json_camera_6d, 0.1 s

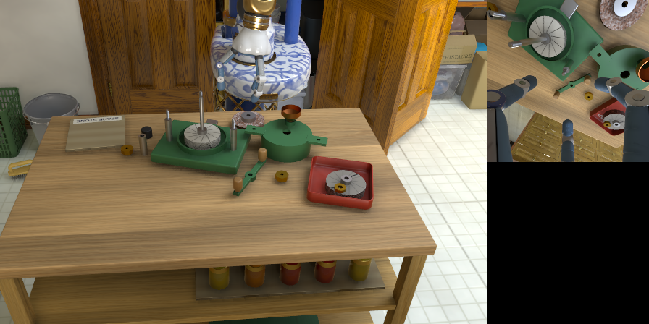R 3 -178 1191, -16 89 43, 99 16 4, 88, tips 0 -56 147, 44 25 146, -43 25 147. Base. Camera 761, 2 -81 -59
{"arm": {"position": [0.003, -0.178, 1.191], "rotation": [0.028, -0.427, 0.904, 0.987, 0.157, 0.044], "gripper": 0.088, "thumb": [0.000, -0.056, 0.147], "index": [0.044, 0.025, 0.146], "middle": [-0.043, 0.025, 0.147]}, "base": [0.000, 0.000, 0.000]}

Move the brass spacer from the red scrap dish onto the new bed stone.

{"arm": {"position": [0.056, -0.143, 1.182], "rotation": [0.019, -0.410, 0.912, 0.986, 0.156, 0.050], "gripper": 0.070, "thumb": [0.000, -0.049, 0.147], "index": [0.033, 0.019, 0.146], "middle": [-0.033, 0.019, 0.147]}, "base": [0.000, 0.000, 0.000]}
